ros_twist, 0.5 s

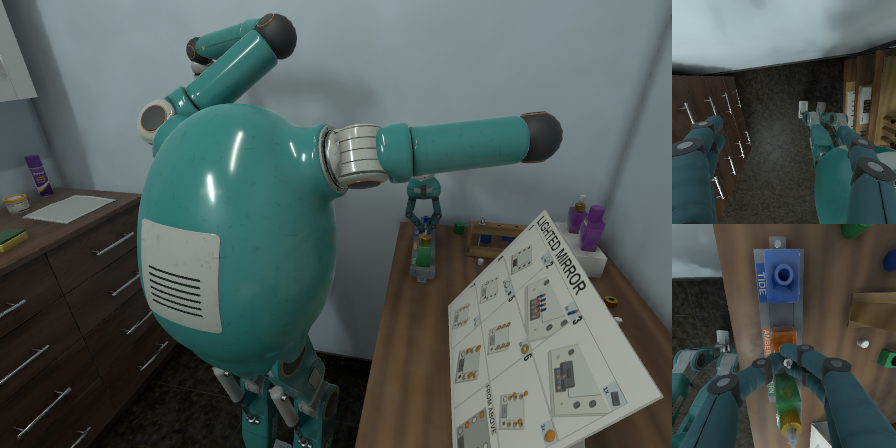R 365 -308 92, 0 -10 -100, 20 -98 10, 0, tips 0 -9 145, 12 4 146, -12 9 147. L 283 330 319, 0 0 -100, 0 -100 0, 126, tips 0 75 145, 12 -74 147, -12 -74 147. Base. Camera -564 -470 559, 81 38 -45, 42 -91 -3

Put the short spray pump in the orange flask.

right_twist: {linear: {x: 0.001, y: -0.001, z: -0.011}, angular: {x: 0.00, y: 0.00, z: 0.00}}
right_gripper: {position: 0.000}
right_thumb: {thumb_x: 0.000, thumb_y: 0.000, thumb_z: 0.000}
right_index: {index_x: 0.000, index_y: 0.000, index_z: 0.000}
right_middle: {middle_x: 0.000, middle_y: 0.000, middle_z: 0.000}
left_twist: {linear: {x: 0.000, y: 0.000, z: 0.000}, angular: {x: 0.00, y: 0.00, z: 0.00}}
left_gripper: {position: 0.126}
left_thumb: {thumb_x: 0.000, thumb_y: 0.000, thumb_z: 0.000}
left_index: {index_x: 0.000, index_y: 0.000, index_z: 0.000}
left_middle: {middle_x: 0.000, middle_y: 0.000, middle_z: 0.000}
cmd_vel: {linear: {x: 0.000, y: 0.000}, angular: {z: 0.000}}
